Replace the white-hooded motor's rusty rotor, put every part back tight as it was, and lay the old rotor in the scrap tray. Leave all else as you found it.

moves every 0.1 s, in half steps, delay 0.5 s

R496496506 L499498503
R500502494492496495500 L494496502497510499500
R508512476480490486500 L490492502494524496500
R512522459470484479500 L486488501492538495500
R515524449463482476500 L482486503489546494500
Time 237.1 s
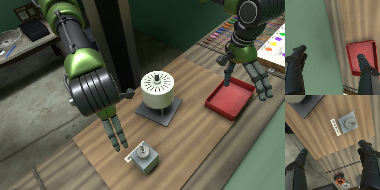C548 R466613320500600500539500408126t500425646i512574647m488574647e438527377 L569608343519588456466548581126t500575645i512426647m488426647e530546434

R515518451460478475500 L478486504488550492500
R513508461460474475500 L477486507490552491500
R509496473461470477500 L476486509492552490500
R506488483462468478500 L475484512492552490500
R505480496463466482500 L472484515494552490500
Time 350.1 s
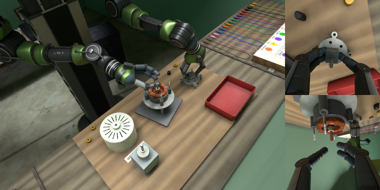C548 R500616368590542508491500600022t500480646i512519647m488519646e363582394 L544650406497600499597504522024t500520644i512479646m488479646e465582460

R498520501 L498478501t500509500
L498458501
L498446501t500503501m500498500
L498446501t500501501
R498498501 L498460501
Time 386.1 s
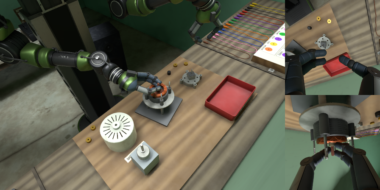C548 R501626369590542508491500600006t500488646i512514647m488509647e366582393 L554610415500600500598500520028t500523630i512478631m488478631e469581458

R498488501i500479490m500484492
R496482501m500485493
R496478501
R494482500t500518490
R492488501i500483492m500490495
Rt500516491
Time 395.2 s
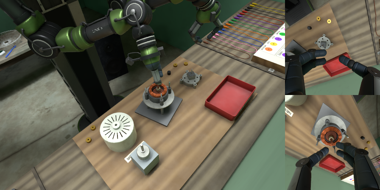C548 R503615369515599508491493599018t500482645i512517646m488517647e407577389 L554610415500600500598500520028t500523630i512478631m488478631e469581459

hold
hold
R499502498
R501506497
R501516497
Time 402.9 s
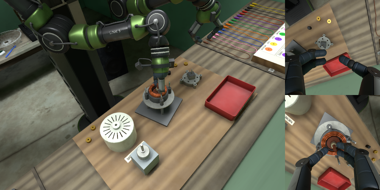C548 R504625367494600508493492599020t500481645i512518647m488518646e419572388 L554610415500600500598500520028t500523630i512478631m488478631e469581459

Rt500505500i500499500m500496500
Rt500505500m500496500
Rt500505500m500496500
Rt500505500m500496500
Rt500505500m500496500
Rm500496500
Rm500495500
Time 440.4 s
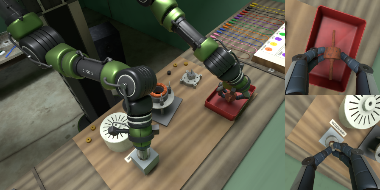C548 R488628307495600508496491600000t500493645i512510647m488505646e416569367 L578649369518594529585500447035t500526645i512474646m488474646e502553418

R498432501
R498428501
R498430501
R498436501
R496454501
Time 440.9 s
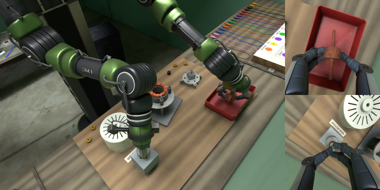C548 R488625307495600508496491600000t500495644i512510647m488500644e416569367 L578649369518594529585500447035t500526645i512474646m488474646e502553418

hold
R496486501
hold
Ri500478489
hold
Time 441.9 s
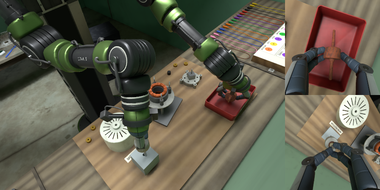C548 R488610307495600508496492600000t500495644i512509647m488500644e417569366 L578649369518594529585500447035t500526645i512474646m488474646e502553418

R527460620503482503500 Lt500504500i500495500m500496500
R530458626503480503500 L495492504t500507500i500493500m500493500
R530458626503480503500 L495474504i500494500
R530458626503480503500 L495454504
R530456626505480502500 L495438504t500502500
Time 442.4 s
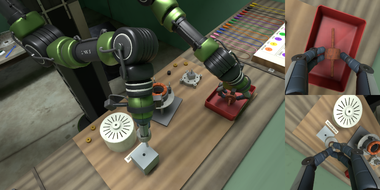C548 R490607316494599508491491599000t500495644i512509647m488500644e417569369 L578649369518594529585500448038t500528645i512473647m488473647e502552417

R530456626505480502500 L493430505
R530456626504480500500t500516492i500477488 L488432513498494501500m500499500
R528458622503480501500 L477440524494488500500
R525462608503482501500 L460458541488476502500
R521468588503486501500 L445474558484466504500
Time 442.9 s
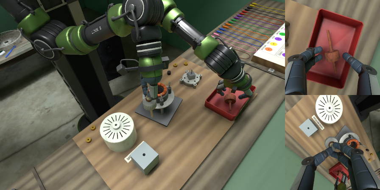C548 R496600340491599509478489597000t500495644i512509647m488500644e419570377 L578646369518594529585500447052t500535645i512466647m488466647e500556420

R512478558 L435488570482460503500
L431496576480456504500
L429500577480456504500
R497496503 L429500577480454504500
L427500578481454505500
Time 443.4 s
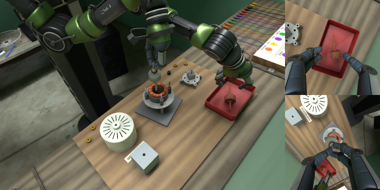C548 R502592364489599509466487593000t500494644i512509647m488500643e423569385 L574635373515595527589499454053t500536645i512466647m488465646e493565428

R498496501 L427500578481454505500
L427502578481454505500
L429504577480456504500
L433506571482458503500
L441506564484464504500
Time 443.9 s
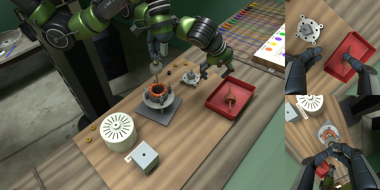C548 R503590369488599510463486592000t500494644i512509647m488500643e425568387 L561634387507598516598496482053t500536645i512466647m488465646e480575442

L458504542490474502500
L477502524
hold
hold
Ri500477487
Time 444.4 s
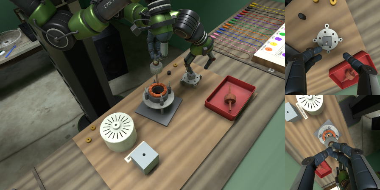C548 R503590369488599510463486592000t500494644i512509647m488500643e425568387 L547635402501600503599498513053t500536645i512466647m488465646e468581456

L496498501
hold
hold
L496498500
R496496501 L496498500
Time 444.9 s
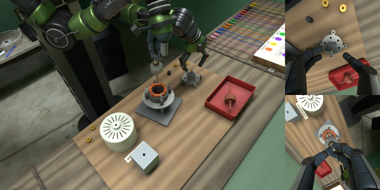C548 R503590369488599510463486592000t500494644i512509647m488500643e425568387 L544636406500600500598500521053t500536645i512466647m488465646e463582461

hold
hold
R496516500 L496498501t500496500i500503500m500504500
R496534500502500499500 Lt500494499i500504499
R496552500 Lt500497500i500503500m500503500
R496558500 Lt500493499i500506499m500505499
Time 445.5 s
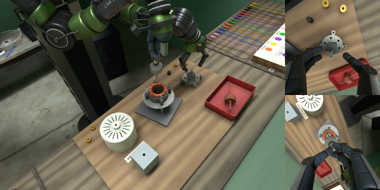C548 R503590369488599510463486592000t500494644i512509647m488500643e425568387 L544636406500600500598500521053t500536645i512466647m488465646e463582461

R496562500 Lt500501500i500501500m500501500
R496560500t500515493i500476487
R496554501 Lt500503501i500498501
R496544501
R496526501
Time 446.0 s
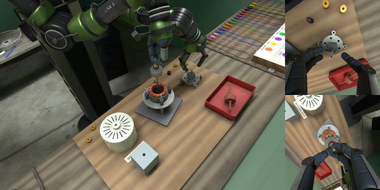C548 R503596369488599511463486592000t500494644i512509647m488500643e423569387 L543636406500600500598500521046t500531645i512469646m488468647e463582461

hold
hold
L497500499
L496514500
L496530500
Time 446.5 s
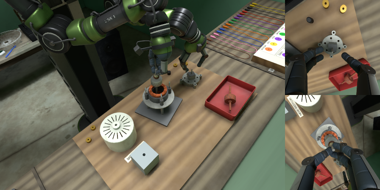C548 R503607369488599511463485592000t500494645i512508647m488500643e420571388 L543636406500600500598500521046t500532646i512469647m488470646e463582461

L496544501
L496548501
L498548501
L497546499
L497540499
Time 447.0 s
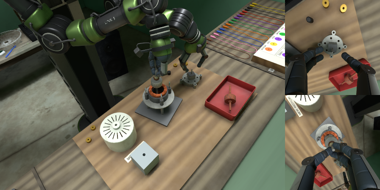C548 R503608369488599511463486592000t500494645i512508647m488500643e419571388 L543637406500600500598500521046t500532646i512469647m488470646e463582461

L496530501
L496518501
hold
hold
hold
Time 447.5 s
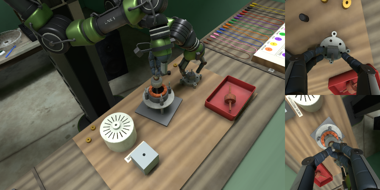C548 R503608369488599511463486592000t500494645i512508647m488500643e419571388 L543646406500600500598500521046t500532646i512469647m488470646e463582461

hold
Rt500516492i500476486m500491495 Lt500491500i500509500m500508500
Lt500487500i500512500m500512500
Lt500487500i500512500m500512500
Lt500496499i500503499m500502500
Lt500490496i500507498m500506498
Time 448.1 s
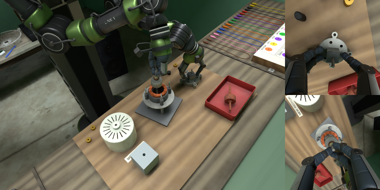C548 R503608369488599511463486592000t500494645i512508647m488500643e419571388 L543650406500600500598500521046t500532646i512469647m488470646e463582461

Lt500481491i500514494m500514494
Lt500475488i500519492m500519492
Lt500477489
L497492499500500500500t500476489i500521492m500520492
L497482499
L498468501t500477490
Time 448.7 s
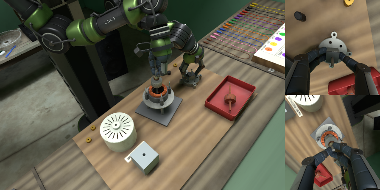C548 R503608369488599511463486592000t500494645i512508647m488499643e419571388 L543650406500600500598500521026t500521645i512478647m488478647e463582461

L498452501
L498452501
L498464501
hold
hold
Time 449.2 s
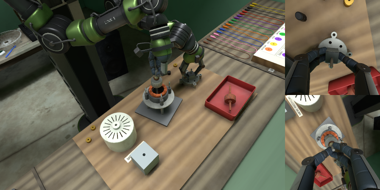C548 R503608369488599511463486592000t500494645i512508647m488499643e419571388 L543649406500600500598500521024t500520644i512479646m488479646e463582461

R497498499
hold
hold
hold
R499498498
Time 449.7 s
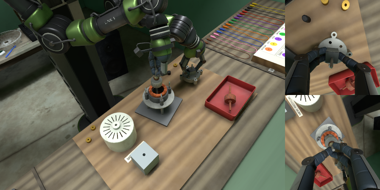C548 R503608369488599511463486592000t500494645i512508647m488499643e419571388 L543642406500600500598500521024t500520644i512479646m488479646e463582461

R503500497
R503502497
R503506497
R499510498
R497512499
R497508499 L496496500
Rt500515493i500475485
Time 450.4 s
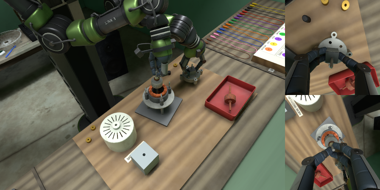C548 R503609369488599511463486592000t500494645i512508646m488499643e420571388 L543642406500600500598500521024t500520644i512479646m488479646e463582461

hold
hold
R494506502499500498500
R493516505497500497500
R491526505
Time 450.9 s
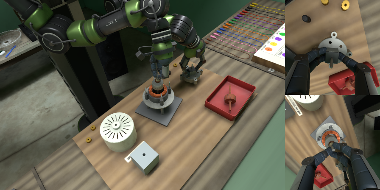C548 R504611368488599511463486592000t500494645i512508646m488499643e420571387 L543642406500600500598500521024t500520644i512479646m488479646e463582461

R491530505497500497500
R493536505
R495540504
R496540501499500498500
R496538501
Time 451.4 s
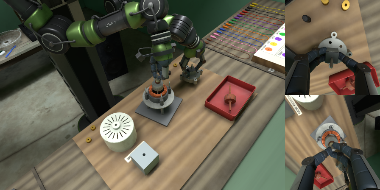C548 R504613369489599510463487592000t500493645i512508646m488499643e419572388 L543642406500600500598500521024t500520644i512479646m488479646e463582461

R496532500
R496524501
R496514501 Lt500478491m500521492
hold
hold
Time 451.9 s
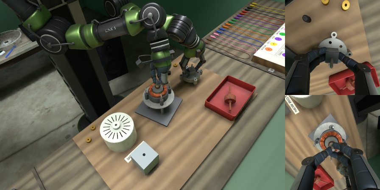C548 R503621369490599509463488592000t500493645i512508646m488499643e417573388 L543642406500600500598500521024t500520644i512479646m488479646e463582461

hold
R497502499
R497504499
R497506499
R496508500
hold
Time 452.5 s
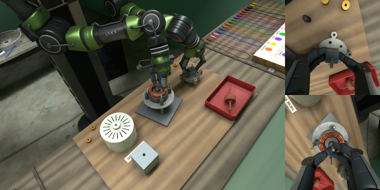C548 R503625369491599509463488592000t500493645i512508646m488499643e416573388 L543642406500600500598500521024t500520644i512479646m488479646e463582461

hold
R496502500
R496498500
hold
hold
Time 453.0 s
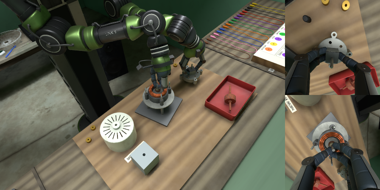C548 R503625369491599509463488592000t500494645i512508646m488499643e416573388 L543642406500600500598500521024t500520644i512479646m488479646e463582461

R496498501
hold
hold
R496500501500498500500t500508497i500487494m500495498
Rt500501500i500499500m500500501
Rt500499500i500501500m500502500
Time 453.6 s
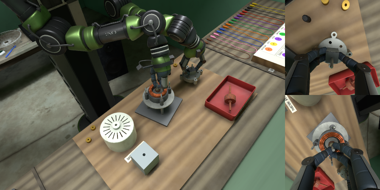C548 R503625369490599509463488592000t500494645i512508646m488499643e416573388 L543642406500600500598500521024t500520644i512479646m488479646e463582461

Rt500497500i500502500m500502500
R497500499t500496499i500503499m500503499
R497494499t500491500i500507500m500510501 L495494498
R497466499t500484500i500514500m500517502 L482472488
R490438497t500488500i500510500m500517502 L466448473
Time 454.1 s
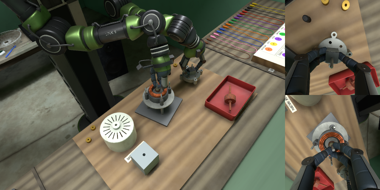C548 R503625369490599509462488592000t500493645i512510647m488500644e416573388 L543642406500600500598500521024t500520644i512479646m488479646e463582461

R464434484499502498500i500506500m500512502 L449420458498500501500
R429450467499502496500t500499500i500501500m500507501 L437404449
R400478453497500497500 L431394443
R381500443497500497500t500500501 L427390440501498502500
R374516440497500497500 L426392437
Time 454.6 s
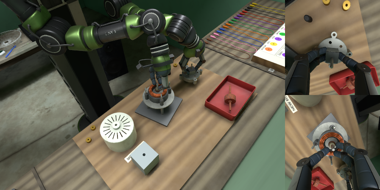C548 R503623369490599509462488592018t500481645i512519647m488512645e416573388 L542641405500600500598500521024t500520644i512479646m488479646e463582461

R373526438496500495500 L423398435499498503500
R374532440494500496500 L414414428
R374536440494500496500 L406436423
R374538442 L398460415499498503500m500522491
R374540442495500498500 L396482414
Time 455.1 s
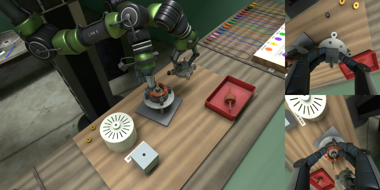C548 R488616362493599507462490592028t500477645i512522647m488522646e405578388 L530622395500600500598500522024t500520644i512479646m488479646e462582460

R374540440494500496500 L408500422499498503500
R374542442 L425510439
R378548445494500496500 L453510462499500503500
R384558449 L476506482
R394576453495500498500
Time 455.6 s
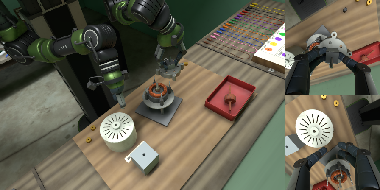C548 R464623349495600505462494592028t500477646i512522647m488522646e382582390 L513608379499600499597501523024t500520644i512479646m488479646e463581452

R409590458497500497500
R425588467497500497500
R440576474497500497500
R462552485 L499498503
hold
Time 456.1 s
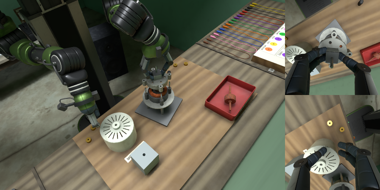C548 R440633337498600502462497592028t500477646i512522647m488522646e364581399 L502610369498600499597502523024t500520644i512479646m488479646e462579445

hold
R496502501
hold
hold
hold
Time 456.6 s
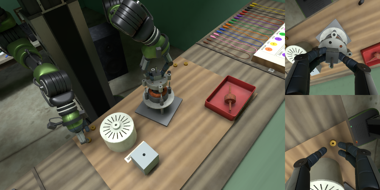C548 R428648331500600501462499592028t500477646i512522647m488522646e360580407 L502610369498600498597503523024t500520644i512479646m488479646e462579445

hold
R501498502 L501498502
R503498501 L503498501
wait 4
R501520502 L499504503
R501538504 L499510503
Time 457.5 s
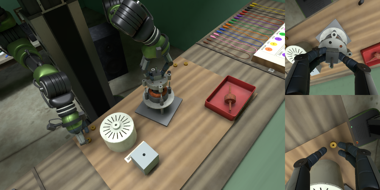C548 R427648331500600500462500592028t500477646i512522647m488522646e360580407 L502610369498600498597503523024t500520644i512479646m488479646e462579445

R501546504 L499514503
R501538502 L499516503
R499524503 L499518503
R499512503 L499518503500502500500
L499516503
L497516503t500479492i500521492
